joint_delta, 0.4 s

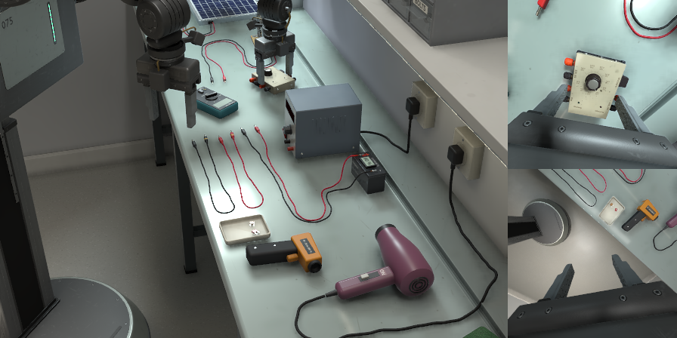R joints 132 8 -127 86 -64 43 -107, 560 -130 311, 0 0 -100, 100 1 0, 70. L joints 101 67 -124 79 -67 9 72, 463 607 36, 0 0 -100, 51 86 0, 88. Torso joints 765. Camera 1246 -1245 1051, -35 76 -55, 91 41 -2

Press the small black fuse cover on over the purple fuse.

L507501501501491501499504
